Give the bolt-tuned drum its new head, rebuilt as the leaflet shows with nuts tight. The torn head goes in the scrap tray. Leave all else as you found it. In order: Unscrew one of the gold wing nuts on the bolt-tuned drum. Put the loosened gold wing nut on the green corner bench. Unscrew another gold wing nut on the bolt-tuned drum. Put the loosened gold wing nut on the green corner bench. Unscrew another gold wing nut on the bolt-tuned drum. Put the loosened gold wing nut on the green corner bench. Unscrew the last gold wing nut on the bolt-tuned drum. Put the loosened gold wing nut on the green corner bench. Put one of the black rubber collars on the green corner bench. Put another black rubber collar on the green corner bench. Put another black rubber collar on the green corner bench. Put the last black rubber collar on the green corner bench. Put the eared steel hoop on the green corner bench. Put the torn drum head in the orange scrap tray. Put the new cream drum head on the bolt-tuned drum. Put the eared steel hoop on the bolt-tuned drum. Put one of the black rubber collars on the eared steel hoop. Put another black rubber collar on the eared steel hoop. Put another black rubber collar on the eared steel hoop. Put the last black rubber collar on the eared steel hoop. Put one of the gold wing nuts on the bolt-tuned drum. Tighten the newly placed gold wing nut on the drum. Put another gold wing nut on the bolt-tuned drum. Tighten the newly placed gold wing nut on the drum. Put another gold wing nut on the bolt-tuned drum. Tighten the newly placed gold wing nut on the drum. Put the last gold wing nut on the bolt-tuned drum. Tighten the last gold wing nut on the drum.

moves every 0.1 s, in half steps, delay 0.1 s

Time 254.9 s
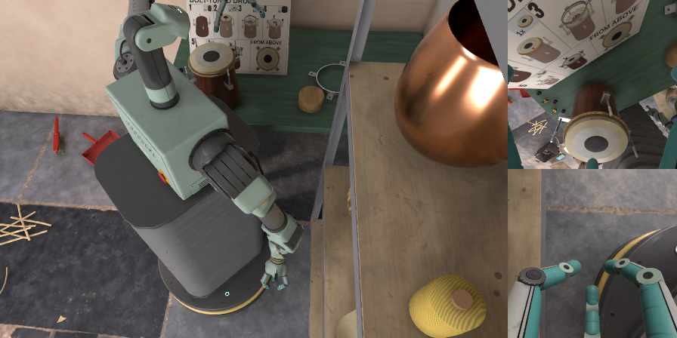C558 R506876341490591459418515555036t500474646i522513647m478513647e514754349 L475697536500600500599500487142t500602633i589449634m412450634e407648524

B504501486
B509502471
B515503454
B519503441
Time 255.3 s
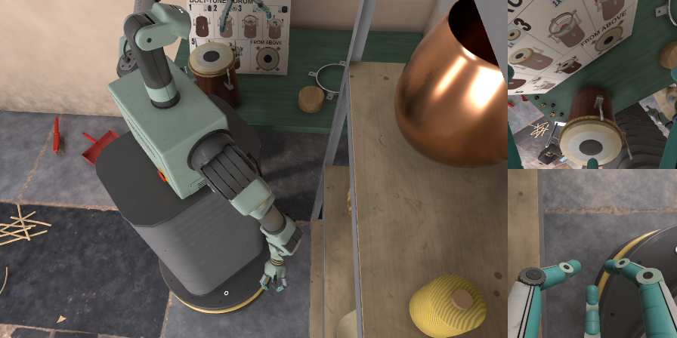C558 R504876339487591460422515560036t500474646i522513647m478513647e513754346 L487697536501600500598499480142t500602633i589449634m412450634e418648529

B522503431
B524503425
B525504422
B524504423
